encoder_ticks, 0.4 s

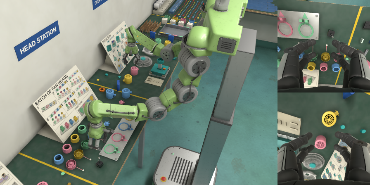R joints 11 31 10 67 128 138 98, 599 -293 151, 0 0 -100, 95 33 0, 53, tips 18 -35 147, 18 35 147, -18 34 147, -18 -35 147. L joints 37 7 37 65 126 141 1, 450 478 144, 0 0 -100, -5 100 0, 38, tips 18 27 146, 18 -27 147, -18 -27 146, -18 27 146. Torso joints 787. Base. Camera -34 1184 1197, 27 -72 -64, -93 -38 3
2168,2399,2162,2809,3501,3615,3165,53,18,-35,147,18,35,147,-18,34,147,-18,-35,147,2474,2124,2472,2791,3478,3649,2059,38,18,27,146,18,-27,147,-18,-27,146,-18,27,146,787,0,0,2048

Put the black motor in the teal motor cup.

2168,2399,2162,2809,3501,3615,3165,53,18,-35,147,18,35,147,-18,35,147,-18,-35,147,2503,2191,2400,2797,3480,3646,2345,38,18,27,146,18,-27,146,-18,-28,146,-18,27,146,787,0,0,2048
